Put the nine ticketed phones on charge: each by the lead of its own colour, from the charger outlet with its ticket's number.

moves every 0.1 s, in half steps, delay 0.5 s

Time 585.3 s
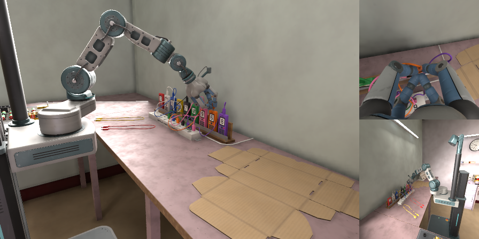C517 R533562521560578518474541412004t500486655i519500658m500509653r491500653e432476501

Rt500521487i459500470m500472479r527500479
Rt500524484i455500464m500469474r531500474
Rt500527481i452500458m500465468r535500468
Rt500529478i449500452m500462463r538500463
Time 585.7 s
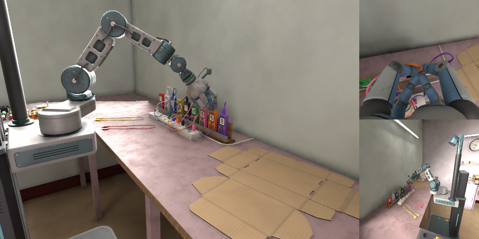C517 R533564521561577518475541412004t500486654i519500658m500509653r491500653e433476501

R498516499
R496522499
R496522499t500527480
R498520499
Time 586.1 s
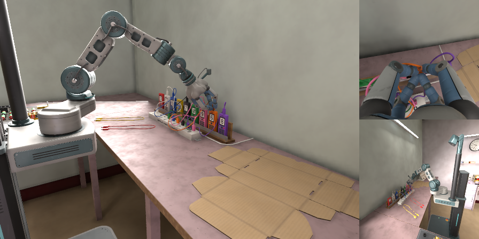C517 R533564521561577518475541412002t500487654i519500658m500508652r492500652e433476501

R500520500
hold
hold
R498522499
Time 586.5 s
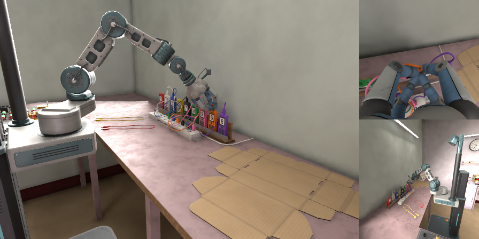C517 R533564521562576519475541412001t500488652i519500658m500508652r492500652e433477501

hold
hold
R496522499
hold
